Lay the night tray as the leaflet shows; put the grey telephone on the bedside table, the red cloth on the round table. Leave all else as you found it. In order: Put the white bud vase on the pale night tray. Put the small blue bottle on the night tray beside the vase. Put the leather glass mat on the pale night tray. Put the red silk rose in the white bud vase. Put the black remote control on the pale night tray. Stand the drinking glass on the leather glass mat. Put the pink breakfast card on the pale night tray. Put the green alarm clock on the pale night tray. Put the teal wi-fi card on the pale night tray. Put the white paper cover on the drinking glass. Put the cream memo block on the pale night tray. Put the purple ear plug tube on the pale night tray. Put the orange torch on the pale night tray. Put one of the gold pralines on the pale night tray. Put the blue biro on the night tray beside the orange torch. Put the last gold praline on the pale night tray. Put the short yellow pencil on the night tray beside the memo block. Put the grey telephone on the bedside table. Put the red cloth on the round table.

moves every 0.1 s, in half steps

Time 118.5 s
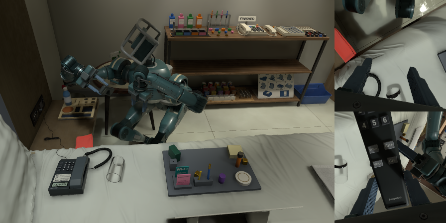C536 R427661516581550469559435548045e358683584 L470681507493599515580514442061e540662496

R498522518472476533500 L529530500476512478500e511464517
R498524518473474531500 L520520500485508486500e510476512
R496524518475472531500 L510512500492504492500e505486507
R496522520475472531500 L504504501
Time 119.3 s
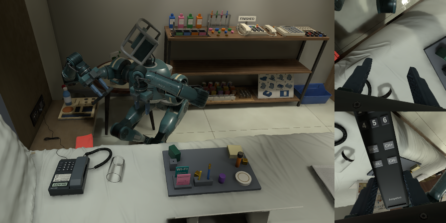C536 R424671524565573477547486587045e359682583 L474685507503600504578500437061e542656499

R487520520479468530500
R486520519481466529500
R483520521483464529500
R483520521483464529500
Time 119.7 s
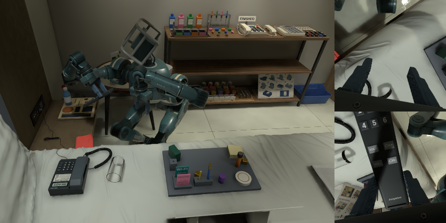C536 R421675528555581481526505596045e359681583 L474685507503600504578500437061e542656499

R483518521484464527500e496486509
R481516522486462528500e491472521
R478514524488460528500e490460528
R477514522488460526500e489462532
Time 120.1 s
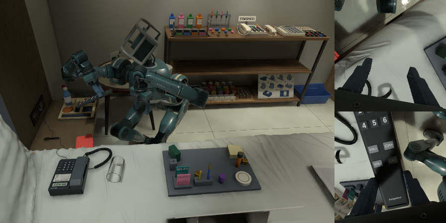C536 R417679533542589485496519598045e357676586 L474685507503600504578500437061e542656499

R477514522491460525500e491464531
R474514523491460525500e493464531
R474512525492458527500e496464530
R474510525494458525500e498464528
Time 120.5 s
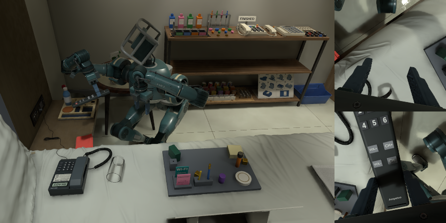C536 R411682538528596490459521589045e356669593 L474685507503600504578500437061e542656499

R474510525497458524500e500464527
R472508525497456524500e500464529
R470506524499456522500e502464529
R470506526501456523500e504466528
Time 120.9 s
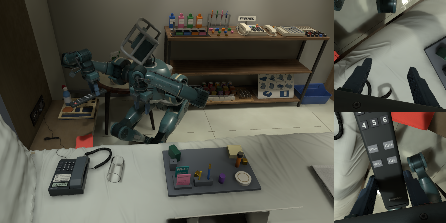C536 R405684544514599495430513570045e356661599 L474685507503600504578500437061e542656499

R472506527504458521500e504468528
R474504525504462519500e506466528
R479502520503468515500e505472524
R485500513502476511500e504482517
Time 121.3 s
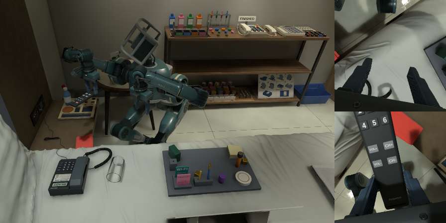C536 R400685548502600500413502549045e357655605 L474685507503600504578500437061e542656499

R490500506501488506500e502490509
hold
hold
R500500500500500500500
hold
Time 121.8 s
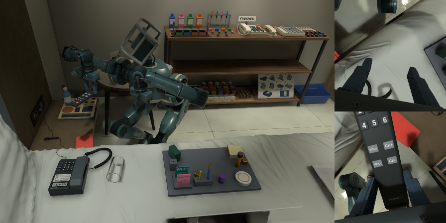C536 R399685549500600500411500546045e357653606 L474685507503600504578500437061e542656499

B499500495
B496500483
B492501465
B489501449
